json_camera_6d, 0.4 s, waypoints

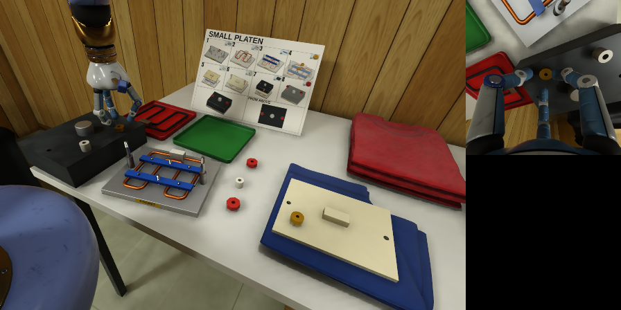R -302 -98 621, -6 80 60, -98 8 -20, 35, tips 0 -28 146, 21 12 146, -21 12 146. Camera 416, 7 -80 -60
{"arm": {"position": [-0.302, -0.098, 0.621], "rotation": [0.208, 0.602, -0.771, -0.976, 0.076, -0.204], "gripper": 0.035, "thumb": [0.000, -0.028, 0.146], "index": [0.021, 0.012, 0.146], "middle": [-0.021, 0.012, 0.146]}}

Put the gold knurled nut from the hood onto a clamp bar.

{"arm": {"position": [-0.306, -0.078, 0.630], "rotation": [0.207, 0.607, -0.768, -0.976, 0.074, -0.204], "gripper": 0.036, "thumb": [0.000, -0.027, 0.147], "index": [0.023, 0.013, 0.146], "middle": [-0.023, 0.014, 0.147]}}
